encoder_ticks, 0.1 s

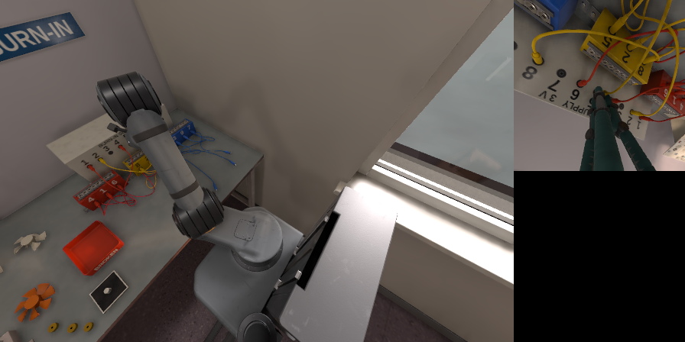R joints -18 37 30 120 127 34 -59, 753 -34 153, 81 8 -58, -59 20 -78, 13. Torso joints 703. Base. Camera -18 110 727, 33 -47 -82, -82 -58 0
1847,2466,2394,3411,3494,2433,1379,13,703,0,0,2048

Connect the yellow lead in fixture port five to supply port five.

1851,2457,2403,3393,3493,2424,1391,0,703,0,0,2048
